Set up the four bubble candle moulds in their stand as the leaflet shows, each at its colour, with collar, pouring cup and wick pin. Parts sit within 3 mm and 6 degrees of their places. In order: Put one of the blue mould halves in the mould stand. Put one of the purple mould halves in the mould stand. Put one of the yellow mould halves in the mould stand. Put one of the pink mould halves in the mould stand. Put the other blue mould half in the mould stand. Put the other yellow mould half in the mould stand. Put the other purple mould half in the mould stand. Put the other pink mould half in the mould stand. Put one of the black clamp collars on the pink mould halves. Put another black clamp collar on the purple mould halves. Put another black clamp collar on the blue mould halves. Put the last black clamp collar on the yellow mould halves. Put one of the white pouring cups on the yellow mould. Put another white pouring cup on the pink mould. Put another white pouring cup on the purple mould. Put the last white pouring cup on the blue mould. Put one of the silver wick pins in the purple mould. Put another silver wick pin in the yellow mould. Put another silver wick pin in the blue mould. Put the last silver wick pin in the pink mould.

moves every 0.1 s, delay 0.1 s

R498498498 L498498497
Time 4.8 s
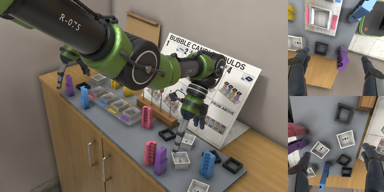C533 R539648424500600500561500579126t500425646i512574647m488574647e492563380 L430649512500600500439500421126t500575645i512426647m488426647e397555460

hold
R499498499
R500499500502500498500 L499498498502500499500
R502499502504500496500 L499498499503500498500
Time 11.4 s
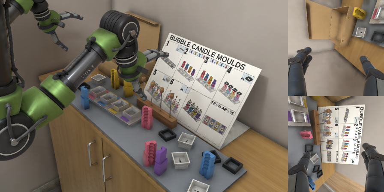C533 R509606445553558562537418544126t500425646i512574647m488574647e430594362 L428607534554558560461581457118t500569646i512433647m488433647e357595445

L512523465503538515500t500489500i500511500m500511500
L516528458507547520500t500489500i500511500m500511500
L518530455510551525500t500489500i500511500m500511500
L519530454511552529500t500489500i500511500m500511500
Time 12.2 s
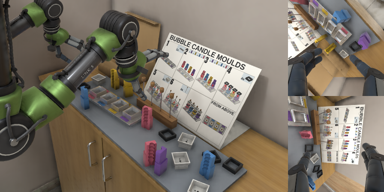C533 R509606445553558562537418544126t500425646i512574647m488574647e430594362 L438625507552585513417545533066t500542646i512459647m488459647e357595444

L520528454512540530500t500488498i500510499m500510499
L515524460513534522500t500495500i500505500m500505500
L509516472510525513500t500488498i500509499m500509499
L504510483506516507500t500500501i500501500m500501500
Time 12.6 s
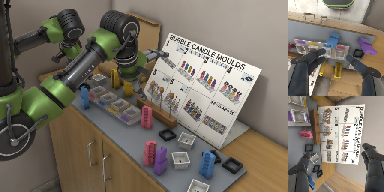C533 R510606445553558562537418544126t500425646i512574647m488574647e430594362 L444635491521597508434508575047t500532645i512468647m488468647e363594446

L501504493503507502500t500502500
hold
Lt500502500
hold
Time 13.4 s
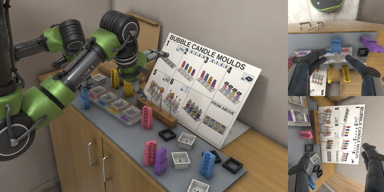C533 R509606445553558562537418544126t500425646i512574647m488574647e430594362 L445638487517598512445500583046t500532645i512469646m488469646e362594445

L500509499t500497500i500503500m500503500
L499514499t500491498i500507499m500507499
L499518499t500503501i500499501m500499501
L499519499t500503501
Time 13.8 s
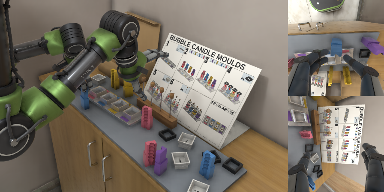C533 R509606445553558562537418544126t500425646i512574647m488574647e430594362 L445641487517598511445500584034t500525644i512474646m488474646e362594445

L499515499
L499509500i500498500m500498500
L499504500500500499500
hold
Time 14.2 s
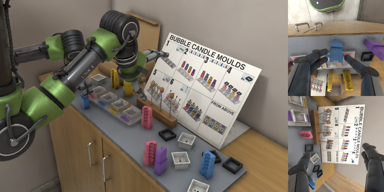C533 R509606445553558562537418544126t500425646i512574647m488574647e430594362 L445646487517598511445500584041t500530646i512472647m488472647e362594445

hold
hold
R499500498500503500500t500504500i500496500m500496500 Lt500496500i500504500m500504500
R499501496499507501500t500512500i500488500m500488500 Lt500495500i500505500m500505500
R499505492498517503500 Lt500495500i500505500m500505500
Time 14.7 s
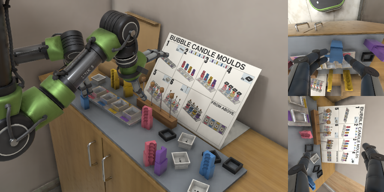C533 R509606445554558562538418544126t500426646i512573647m488573647e430594362 L445646487518598511445500584040t500529646i512472647m488472647e361594445

R500509488498529505500t500511499i500489499m500489499 Lt500495500i500505500m500505500
R501514483500543508500t500511499i500489499m500489499 Lt500493498i500505499m500505499
R502517479503553511500t500511500i500489500m500489500 Lt500497500i500503500m500503500
R503518476506558515500t500512500i500488500m500488500 Lt500495499i500504499m500504499
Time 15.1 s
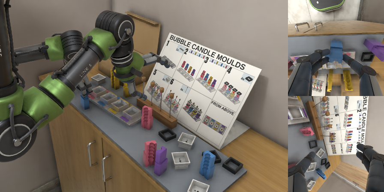C533 R510609441566562543553421531100t500440645i512558647m488558647e431594361 L445646487518598511445500584029t500523645i512477647m488477647e361594445

R504519474509560518500t500513500i500487500m500487500 L499499499t500490496i500509497m500509497
R505518474512560521500t500512500i500488500m500488500 L499493499t500486495i500511497m500511497
R505518474513560522500t500512500i500488500m500488500 L500487499500498500500t500488496i500509497m500509497
R505518474514560523500t500512500i500488500m500488500 L502479500501491498500i500509497m500510497
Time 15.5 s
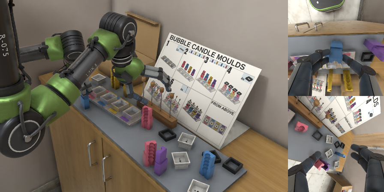C533 R512616432568573502572433479071t500455645i512544646m488544646e435594365 L445646487518598511445500584026t500522645i512479646m488478646e361594445

R506518474514560524500t500504500i500497500m500497500 L505476502502483495500
R507519472514559523500t500513498i500490499m500490499 L508480503503473485500t500490497
R508519471514559522500t500501500i500499500m500499500 L511487505503466474500
R507520470515560519500t500512498i500490499m500490499 L511492505500460464500i500509498
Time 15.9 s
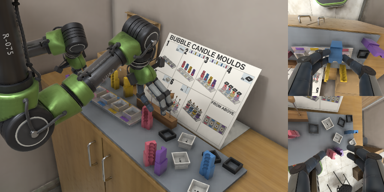C533 R513623422537590477551460424052t500465645i512535646m488535646e438595370 L447639488522596516432503574026t500521645i512479646m488478646e363594445

R506520469516561515500t500500501i500500501m500500501 L510494506495456459500
R505521468517561510500t500499500 L510495505489452459500
R504521469517560504500t500495501 L509495505483450462500
R503519472515554499500i500501500m500501500 L509495505478448466500
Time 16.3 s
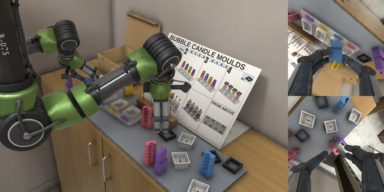C533 R515630412502598482493482402042t500471645i512530647m488530647e436595370 L452637490549581530414540533026t500522645i512479646m488478646e357595444

R502516477513546496500 L509495505474446471500
R502510483508532495500 L510495505470445477500t500491498i500508498m500509498
R501506490504519496500 L511495506467444482500
R500502495 L512495506465445489500m500508498
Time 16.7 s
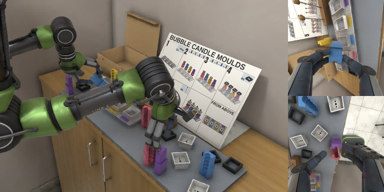C533 R516636404498600498440497420046t500468645i512531647m488531647e425593367 L456635491554573542434568467026t500522645i512479647m488478646e357595444

R499501498500503499500 L513494506463446495500i500507498
R499500499500501499500 L514493507462448502500t500492498i500506498m500506498
L514492508461449509500t500493498i500505498
L516492509462451516500t500494498i500504498m500505498
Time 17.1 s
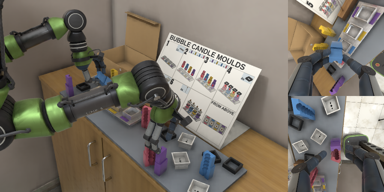C533 R516637403500600500434499425046t500468645i512531647m488531647e422593367 L460634494534586537480545413026t500522645i512479647m488479647e369594450

L517492510463452522500i500504499m500505499
L517492510468452524500
L516493510474451522500t500492498i500506498m500507498
L513500507483456516500i500507498m500508498
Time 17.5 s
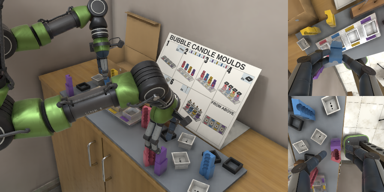C533 R516637403500600500434500425046t500468645i512531647m488531647e422593367 L465632496498600506529506405027t500522645i512478647m488478647e389587464

L509508505490464509500
L504514502496477504500
L500514500499488501500m500507498
L499510500t500493498i500506498
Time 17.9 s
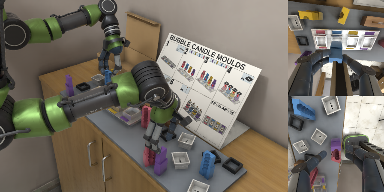C533 R516637403500600500434500425046t500468645i512531647m488531647e422593367 L469634498484598486568500426026t500522645i512479646m488478647e394583470

Lm500506498
Li500505498
L499500500i500505499
hold
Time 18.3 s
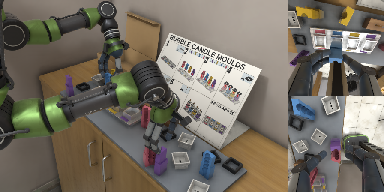C533 R516637403500600500434500425046t500468645i512531647m488531647e422593367 L469636498485598485570500429026t500522645i512479646m488478646e394583470

hold
R499501499t500502500i500498500m500498500 L499500499502501499500
R499504500501500500500t500508499i500494499m500494499 L500501499503502498500
R500509500t500503499i500497499m500497499 L501504499503502498500
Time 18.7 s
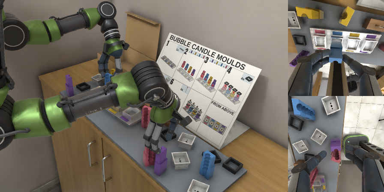C533 R516637403500600499434500425046t500468645i512531647m488531647e422593367 L469637498485598486570500429027t500522645i512479646m488478646e394583469

R499514500t500509498i500492498m500492498 L500507499502501499500
R499518499t500498501i500501501m500501501 L500510499
R499519499t500497501i500502501m500502501 L499511499
R499515499 L499511500
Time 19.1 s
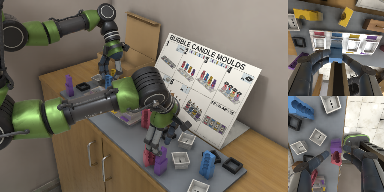C533 R516641403500600500434500425032t500475644i512525646m488525646e422593367 L470639498486598489569501428027t500522645i512479647m488478646e393583469

R499510500 L499510500
L499508500
R499502500
L499502499
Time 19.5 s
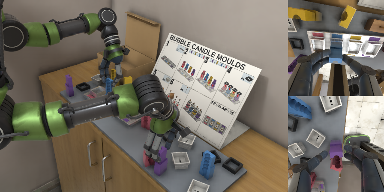C533 R516646403500600500434500425040t500470645i512528647m488528647e421593367 L470643498486598489569501428027t500522645i512479647m488478646e393583469

hold
hold
hold
Rt500505500i500495500m500495500 Lt500497499i500503499m500503499
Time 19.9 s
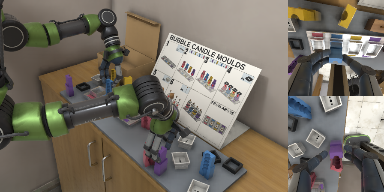C533 R516646403500600500434500425040t500470645i512528647m488528647e421593367 L470643498486598489569501428026t500522645i512479646m488478646e393583469

L499499500t500501500i500501500m500501500
Ri500495500m500495500 Lt500502500i500498500m500499500
Rt500505500i500496500m500496500 L499498500t500503500i500497500m500497500
Rt500506499i500495499m500495499 L499495499t500503500i500495500m500496500
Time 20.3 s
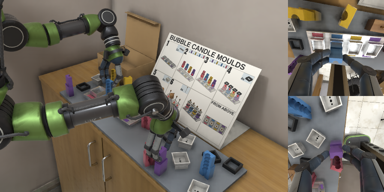C533 R516646403500600500434500425031t500475645i512523647m488524647e421593367 L470643498486598489569501428030t500524645i512478647m488477647e393583469

Rt500503500i500498500m500498500 L499490500t500507500i500492500m500492500
Rt500506498i500495498m500494498 L498481502
R498498499t500512496i500489497m500489497 L498475507501501499500t500505500
R498495499t500515494i500488496m500487496 L499477518502501497500m500498500
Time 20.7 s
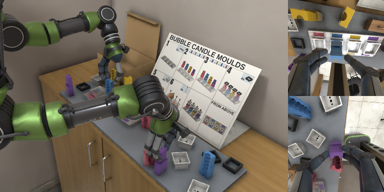C533 R516646403500600500434500425027t500477645i512522646m488522647e421593367 L470639498487598489569501428043t500530645i512470647m488470647e393583469

R499488499t500513496i500490497m500489497 L500486531504502496500
R499473500t500512496 L500496545505503494500
R499458500t500511497 L500503554506504493500
R497446502500498500500t500510497m500490497 L500505554506504492500
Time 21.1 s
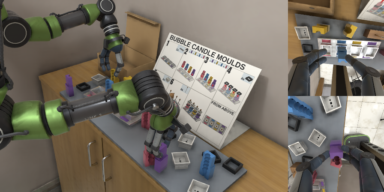C533 R516641403500600501434500425025t500478645i512521646m488521646e421593367 L471635509492599493567501426045t500532645i512469647m488469647e395582472

R492443504500495500500i500491498 L500505547506503493500
R481449512500486500500i500492498m500491497 L499503532504502495500
R469460522500477501500t500510497 L499501519503501497500
R459479536499465501500t500509497
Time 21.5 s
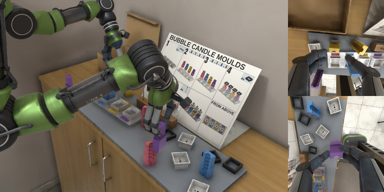C533 R513623406501600500441501419026t500478645i512521646m488521646e423593367 L471637525499600499565500424045t500532645i512469647m488469647e396578480

R454496550500457501500 L499499502501501499500
R455509562500451501500m500492498
R461514570500450501500i500493498
R470515575501451501500
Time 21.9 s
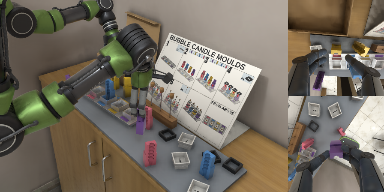C533 R499621423500600499487499401026t500478645i512521646m488521646e426593364 L471637526500600500564500423045t500532645i512469647m488469647e397577481

R478514579501453501500
R486513581501456501500
R492512581501459501500
R497511575501464501500
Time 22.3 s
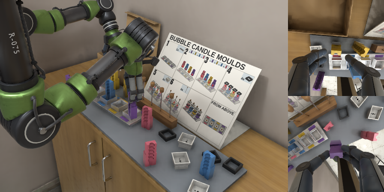C533 R493626450500600498539498408026t500478645i512521646m488521647e440595372 L472637526500600500564500423045t500532645i512469647m488469647e397577481

R500510565501469501500
R501513548501478501500
R501517531501486500500
R500519514
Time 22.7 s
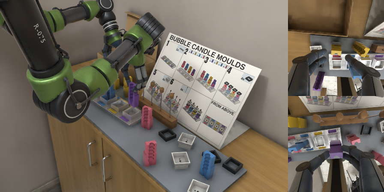C533 R494630470500600498568499426026t500478645i512521646m488521647e454592389 L472637526500600500564500423045t500532645i512469647m488469647e396577481

R500517505
R500510500
R500505499501500500500
hold
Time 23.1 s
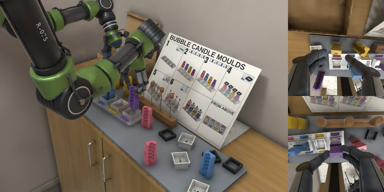C533 R494635473500600499570499429026t500478645i512521646m488521647e455591392 L471637526500600500564500423045t500532645i512469647m488469647e396577481

R499500500
hold
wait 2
R499500499500499499500 L499501499
R499502500500498499500 L500504499500499500500t500496499i500504499m500503499
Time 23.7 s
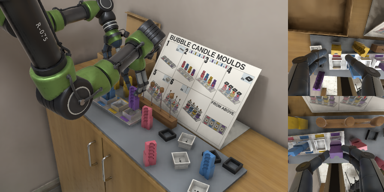C533 R494636473500600500570500429026t500478645i512521646m488521647e455591392 L471637526500600500564500423045t500532645i512469647m488469647e396577481

R499505500 L500509499t500498500i500502500m500502500
R499508500500499499500 L500514499t500494499i500504499m500504499
R499510500 L499518499t500501500i500499500m500500501
R499511499 L499518499t500501500i500499500
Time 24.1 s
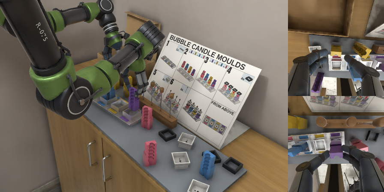C533 R494637473501600499571499430026t500478645i512521646m488521647e455591392 L472640526500600500564500424040t500529645i512472646m488471646e397577481

R499511499 L499514499t500502501i500499501m500499501
R499510499 L499509499
R499508499
R499505499
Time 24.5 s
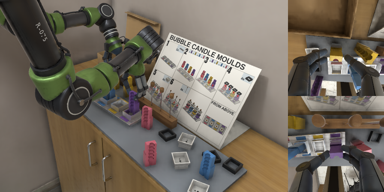C533 R494641473501600499572498430026t500478645i512521646m488521647e455591391 L472645526500600500565500424042t500530645i512471647m488471647e397577481

L499500499
hold
hold
hold
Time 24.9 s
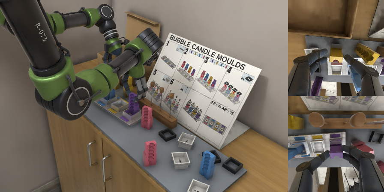C533 R494643473502600499572498430026t500478645i512521646m488521647e454591391 L472646526500600500565500424042t500530646i512471647m488471647e397577481

Rt500504499i500496499m500496499 Lt500495500i500506500m500506500
Rt500499500i500499500m500499500
R499498499t500498500i500502500m500502500 Lt500494500i500506500m500506500
Rt500498500i500503500m500503500 Lt500498499i500501499m500502499
R499494499t500497500i500504500m500504500 Lt500492498i500506498m500506498
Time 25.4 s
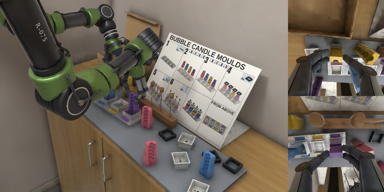C533 R494643473502600499572498430029t500476645i512522647m488523647e454591391 L472646526500600500565500424031t500525646i512477647m488476647e397577481

R500489499t500493500i500508500m500508500 Lt500486496i500511497m500511497
R503478497499499499500 Lt500481493i500515495m500515495
R507469495499497497500 L499498499t500482493i500515495m500515495
R519468489498494492500 L499495499t500484494i500513496m500514496
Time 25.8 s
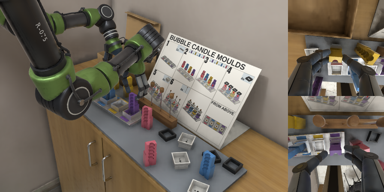C533 R495638473502600499572498431043t500470645i512529647m488530647e455591392 L472646526500600500565500424025t500521645i512479646m488478646e397577481

R531472481496490487500 L500489498t500487495m500513496
R546476473495485481500 L501474493t500488496i500512497m500512497
R555477467495482476500 L503459486i500511497m500511497
R562478463496480473500t500499501 L507444471500498500500t500489496
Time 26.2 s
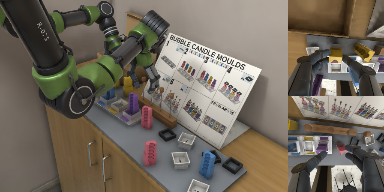C533 R506629466518598496579483441045t500469645i512530647m488531647e456591392 L472641525500600500565500424025t500521644i512479646m488478646e397577481

R563478460497479472500 L511436456500497500500t500489497i500510497
R565478459499478471500 L515435441500496500500t500490497m500510497
R565480459500478471500 L516444433500496500500
R565488460501478472500 L517470431i500509498
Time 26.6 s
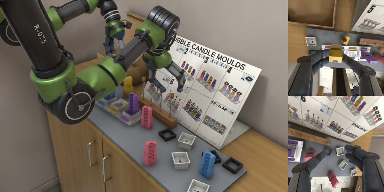C533 R528621453549587502581456461046t500468646i512531647m488531647e457592388 L476620510501600500567500426026t500522645i512479646m488479646e395581474

R563498461502479473500 L516498435499497501500t500490497m500509497
R556509465503481476500 L513525447499497501500
R546515471503485480500 L509540462t500491497
R531512480503490486500 L504547477m500508498
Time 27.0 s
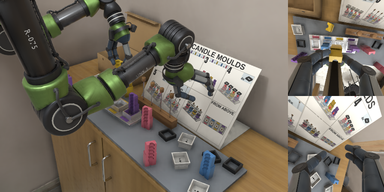C533 R550621440570569518572434478046t500468646i512531647m488531647e454593381 L481620489499600500570501428026t500522645i512479647m488479646e394584464

R518507488502494491500 L501544489i500508498
L499534496t500492498
L499521500
hold
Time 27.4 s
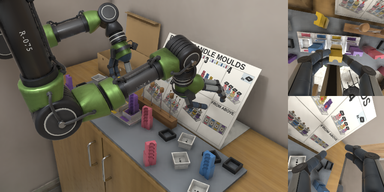C533 R556623436575562525566427482046t500468646i512531647m488531647e452594378 L482634485499600500570501429026t500522645i512479647m488479646e392586461

hold
Li500507498m500506499
Lt500492498
Lt500493498i500506498m500506498
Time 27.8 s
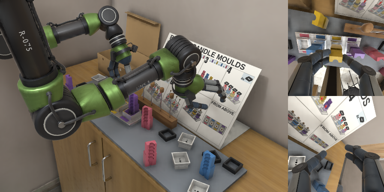C533 R556623436575561525566427482046t500468646i512531647m488531647e452594378 L482636485500600500570500429026t500522645i512479647m488479647e392586461

hold
Lt500494498m500505498
Li500505498
R498499501 L498499500t500493498i500506498
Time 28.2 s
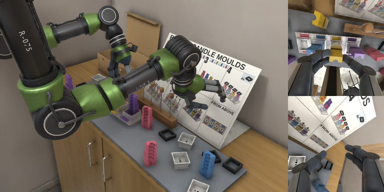C533 R556623436575561525566427482046t500468646i512531647m488531647e452594378 L482636485500600500570500429026t500522645i512479647m488479646e392586461

Lt500492498i500507498m500506498
Lt500490497i500508497m500508498
hold
hold
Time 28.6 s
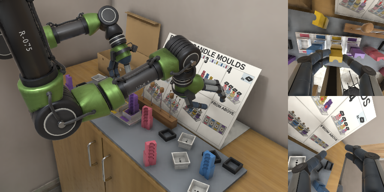C533 R556623437575561525566427482046t500468646i512531647m488531647e452594378 L482636485500600500570500429026t500522645i512479646m488479646e392586461

L499500500501499499500i500508498
L499502500502499499500
L499505499
L498508499
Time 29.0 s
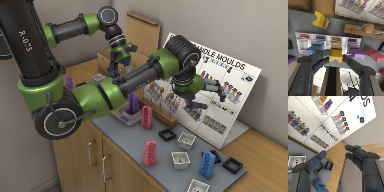C533 R556623437575561525566427482046t500468646i512531647m488531647e452594378 L482636486500600501571501429026t500522645i512479646m488479646e391586460

L498511499501500500500
L498512500
L499511500
L499510500
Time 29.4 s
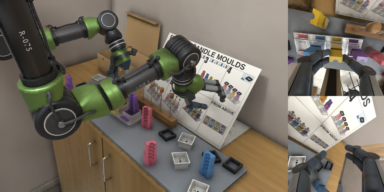C533 R556623437575561525566427482046t500468646i512531647m488531647e452594378 L482640486500600502571501429026t500522645i512479646m488479646e391587460

L499508499
L499505499
hold
hold
